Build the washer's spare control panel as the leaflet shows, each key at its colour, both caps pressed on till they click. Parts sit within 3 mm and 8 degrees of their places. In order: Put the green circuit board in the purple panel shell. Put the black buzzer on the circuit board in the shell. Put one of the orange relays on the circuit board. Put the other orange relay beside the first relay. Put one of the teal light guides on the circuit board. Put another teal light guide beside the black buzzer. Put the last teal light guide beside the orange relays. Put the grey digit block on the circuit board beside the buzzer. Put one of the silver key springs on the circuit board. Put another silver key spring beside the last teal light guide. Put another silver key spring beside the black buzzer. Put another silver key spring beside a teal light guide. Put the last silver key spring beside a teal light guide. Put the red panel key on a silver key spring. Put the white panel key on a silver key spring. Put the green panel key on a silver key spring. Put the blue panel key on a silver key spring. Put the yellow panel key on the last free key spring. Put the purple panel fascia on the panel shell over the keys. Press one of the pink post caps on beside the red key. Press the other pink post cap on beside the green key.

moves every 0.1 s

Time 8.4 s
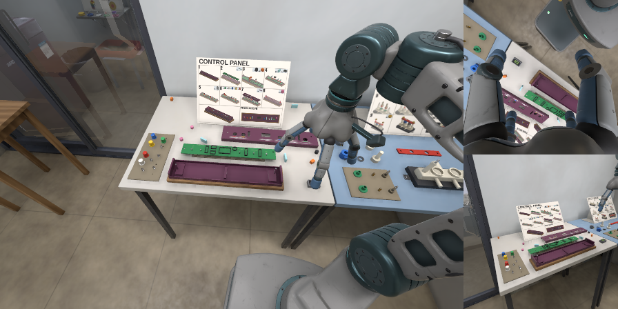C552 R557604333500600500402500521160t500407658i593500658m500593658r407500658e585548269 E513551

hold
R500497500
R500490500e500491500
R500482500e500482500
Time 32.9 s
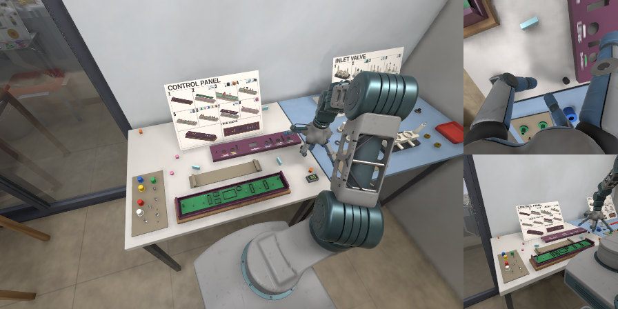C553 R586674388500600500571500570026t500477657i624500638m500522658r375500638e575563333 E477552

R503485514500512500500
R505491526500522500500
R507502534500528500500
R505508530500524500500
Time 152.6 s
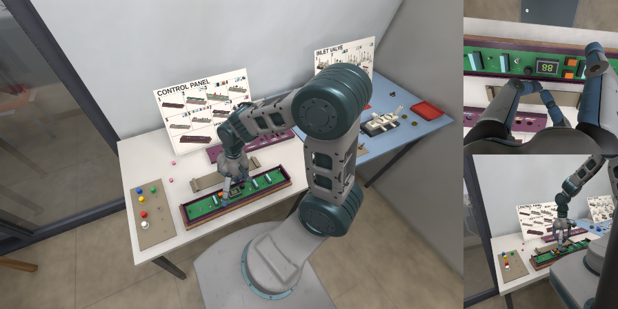C553 R506668350500600500404500528005t500488658i608500650m500512658r385500646e544552316 E477552

R556499509500508500500
R552499508500507499500
R544501507500506499500
R531505502500505499500
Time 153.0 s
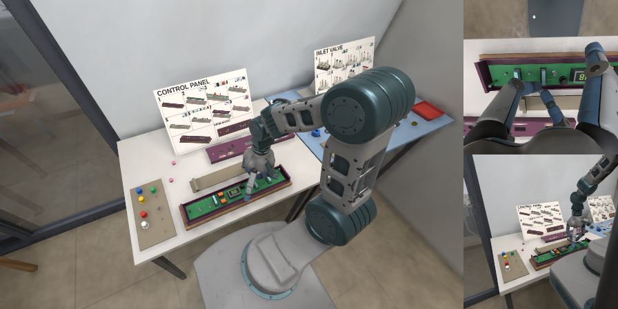C553 R526668353500600500407500537005t500488658i608500650m500512658r385500646e554551312 E477552

R520509498
R509508496
R503505498
hold
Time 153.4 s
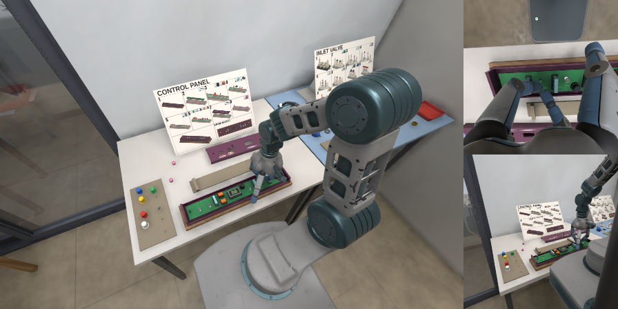C553 R533671353500600500408500540005t500488658i608500650m500512658r385500646e555551312 E477552

R500501499
hold
hold
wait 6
R501502498
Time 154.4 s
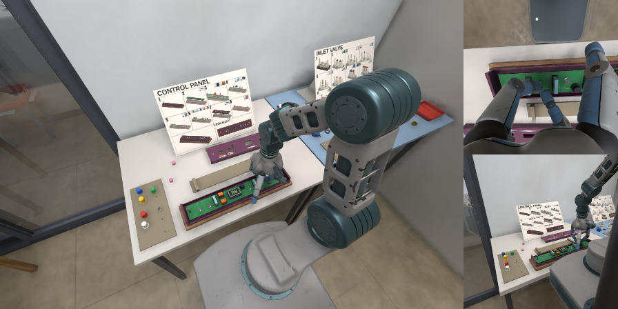C553 R533671352500600500408500540005t500488658i608500650m500512658r385500646e555551312 E477552

R502504496
R502504496
R501504497
R501505498
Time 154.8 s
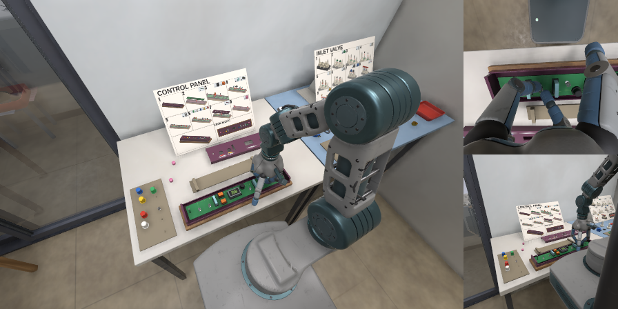C553 R534673351500600500408500540005t500488658i608500650m500512658r385500646e555551312 E477552

R500506500
R500506500
R500506500
R500506500
